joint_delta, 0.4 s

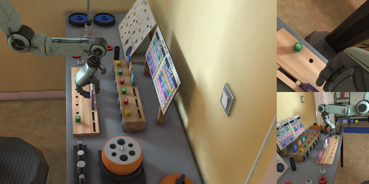R joints 3 20 76 1 -112 165, 568 -32 109, 35 14 -93, -92 -15 -37, 25, tips 20 34 149, 30 79 149, 8 78 150, -14 48 80. Torso joints 825. Base. Camera 695 -1397 1254, 5 77 -63, 100 0 8

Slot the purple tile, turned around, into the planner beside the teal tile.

R500498469499533498491t500505500i500497500m500495500r500500500 B500500500
